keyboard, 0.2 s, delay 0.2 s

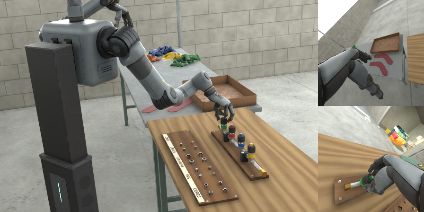R 269 738 1829, 0 100 -1, 86 -1 -50, 39, tips 17 19 124, 26 75 124, 6 74 125, -13 40 66. L -217 309 2186, 0 100 0, -61 0 -79, 96, tips 17 13 122, 29 -106 123, 6 -107 125, -18 -107 121. Base. Camera 841, -2 34 94, 100 7 0

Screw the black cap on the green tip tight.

R> a1 q24 L> a1
